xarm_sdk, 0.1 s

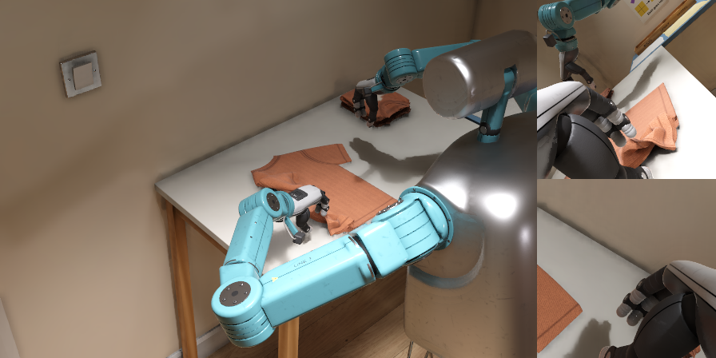R 592 -207 115, 0 3 -100, 95 -33 -1, 36, tips 15 21 124, 21 72 126, 4 73 125. L 430 129 58, 7 -40 -91, -16 90 -41, 36, tips 15 -22 124, 21 -72 125, 4 -72 125. Base. Camera -419 1008 1097, 60 -52 -60, -66 -75 0
right.set_servo_cartesian([592.0, -207.0, 115.2, -179.6, -1.6, 70.9])
right.set_gripper_position(322)
right.move_thumb(15.3, 21.1, 124.3)
right.move_index(20.9, 72.3, 125.7)
right.move_middle(4.0, 72.8, 125.5)
left.set_servo_cartesian([429.5, 128.9, 58.2, -156.1, -0.2, -170.0])
left.set_gripper_position(314)
left.move_thumb(15.0, -21.8, 124.0)
left.move_index(21.3, -72.3, 125.2)
left.move_middle(4.3, -72.3, 125.2)
base.move(0.0, 0.0, 0.0)

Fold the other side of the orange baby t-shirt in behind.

right.set_servo_cartesian([597.6, -211.1, 114.2, -180.2, -0.5, 70.0])
right.set_gripper_position(320)
right.move_thumb(15.2, 21.2, 124.3)
right.move_index(20.8, 72.5, 125.8)
right.move_middle(3.9, 72.7, 125.5)
left.set_servo_cartesian([422.6, 130.6, 51.3, -155.0, 0.0, -172.5])
left.move_thumb(15.2, -21.6, 124.0)
left.move_index(21.3, -71.8, 125.2)
left.move_middle(4.3, -72.4, 125.2)
base.move(-0.1, -0.2, 0.0)
